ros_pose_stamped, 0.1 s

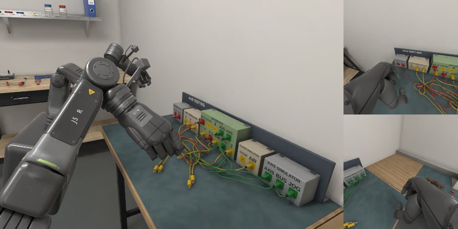R 443 -313 272, 40 27 -88, 56 -83 0, 13, tips 17 27 106, 17 67 107, 6 43 74, -10 41 66, -22 39 59. L 437 315 270, 40 -27 -88, -56 -83 0, 14, tips 17 -27 107, 18 -67 108, 6 -44 74, -10 -40 66, -22 -39 59. Base. Camera 362 -758 531, 17 92 -35, 98 -18 2
right_pose: {position: {x: 0.4425, y: -0.3130, z: 0.2716}, orientation: {x: -0.926, y: -0.284, z: -0.236, w: 0.074}}
right_gripper: {position: 0.0128}
right_thumb: {thumb_x: 0.0172, thumb_y: 0.0271, thumb_z: 0.1063}
right_index: {index_x: 0.0173, index_y: 0.0667, index_z: 0.1072}
right_middle: {middle_x: 0.0058, middle_y: 0.0430, middle_z: 0.0740}
right_ring: {ring_x: -0.0102, ring_y: 0.0405, ring_z: 0.0657}
right_little: {little_x: -0.0216, little_y: 0.0389, little_z: 0.0594}
left_pose: {position: {x: 0.4370, y: 0.3155, z: 0.2705}, orientation: {x: 0.926, y: -0.283, z: 0.237, w: 0.074}}
left_gripper: {position: 0.0138}
left_thumb: {thumb_x: 0.0173, thumb_y: -0.0268, thumb_z: 0.1066}
left_index: {index_x: 0.0176, index_y: -0.0675, index_z: 0.1082}
left_middle: {middle_x: 0.0058, middle_y: -0.0437, middle_z: 0.0740}
left_ring: {ring_x: -0.0098, ring_y: -0.0404, ring_z: 0.0658}
left_little: {little_x: -0.0216, little_y: -0.0392, little_z: 0.0594}
base: {forward: 0.0000, left: 0.0000, turn_left: 0.000}

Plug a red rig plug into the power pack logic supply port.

right_pose: {position: {x: 0.4426, y: -0.3132, z: 0.2715}, orientation: {x: -0.926, y: -0.284, z: -0.236, w: 0.073}}
right_gripper: {position: 0.0125}
right_thumb: {thumb_x: 0.0172, thumb_y: 0.0270, thumb_z: 0.1064}
right_index: {index_x: 0.0169, index_y: 0.0665, index_z: 0.1071}
right_middle: {middle_x: 0.0057, middle_y: 0.0431, middle_z: 0.0742}
right_ring: {ring_x: -0.0103, ring_y: 0.0406, ring_z: 0.0656}
right_little: {little_x: -0.0213, little_y: 0.0388, little_z: 0.0595}
left_pose: {position: {x: 0.4370, y: 0.3152, z: 0.2705}, orientation: {x: 0.926, y: -0.283, z: 0.237, w: 0.074}}
left_gripper: {position: 0.0137}
left_thumb: {thumb_x: 0.0173, thumb_y: -0.0269, thumb_z: 0.1067}
left_index: {index_x: 0.0175, index_y: -0.0678, index_z: 0.1081}
left_middle: {middle_x: 0.0058, middle_y: -0.0437, middle_z: 0.0737}
left_ring: {ring_x: -0.0098, ring_y: -0.0406, ring_z: 0.0658}
left_little: {little_x: -0.0213, little_y: -0.0394, little_z: 0.0597}
base: {forward: -0.0001, left: 0.0521, turn_left: 0.037}
